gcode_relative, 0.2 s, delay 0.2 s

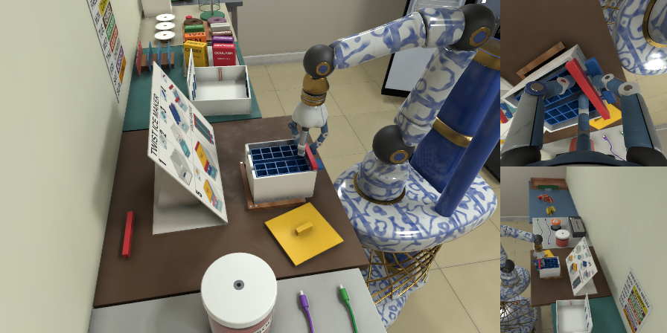R 308 -67 111, 3 -2 -100, -33 94 -3, 31, tips 0 -23 147, 20 12 147, -20 12 147. Base. Camera 700 575 731, -25 -68 -69, -94 35 -1

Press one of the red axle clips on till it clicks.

G91 G1 X-0.3 Y0.2 Z11.2 A0.0 B0.0 C0.0 S31.9
